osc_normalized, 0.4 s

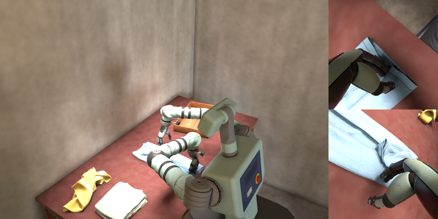R 586 -264 60, -12 -35 -93, 30 88 -37, 45, tips 13 10 105, 18 68 106, 3 68 105. L 329 -134 30, 0 62 -79, 1 79 62, 23, tips 12 -22 104, 18 -57 105, 3 -57 105. Base. Camera -277 968 1151, 50 -71 -50, -82 -57 -2

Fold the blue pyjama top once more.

[-0.011, -0.023, 0.048, 0.078, -0.043, -0.076, -0.12, 0.000, 0.000, 0.000, 0.000, 0.000, 0.000, 0.000, 0.000, 0.000, 0.001, -0.063, 0.044, -0.042, 0.000, 0.000, 0.00, 0.000, 0.038, 0.000, 0.000, -0.034, 0.000, 0.000, -0.038, 0.000, 0.000, 0.000, 0.000]
